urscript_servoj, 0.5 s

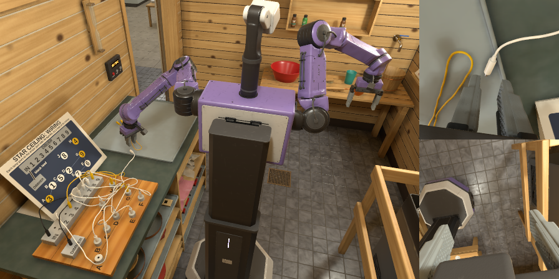R joints 156 -15 -54 116 52 -76 -43, 348 -473 361, 0 0 -100, 0 -100 0, 94. L joints 95 13 -63 125 -84 73 77, 155 589 88, 9 18 -98, -89 46 1, 23. Torso joints 838. Base. Camera -877 -84 1023, 76 19 -62, 24 -97 1
servoj([2.7261, -0.2605, -0.9498, 2.0235, 0.9156, -1.3338, -0.7579]) # right
rq_move(0) # right
servoj([1.6572, 0.2259, -1.0939, 2.1835, -1.4681, 1.2682, 1.3396]) # left
rq_move(194) # left
set_torso([0.838])
set_base([0.000, 0.000, 0.0000])

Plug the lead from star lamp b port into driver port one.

servoj([1.5757, 0.2872, -0.9173, 2.2569, -0.9921, 1.4198, 0.8501]) # left
rq_move(202) # left
set_base([0.000, 0.000, -0.0001])
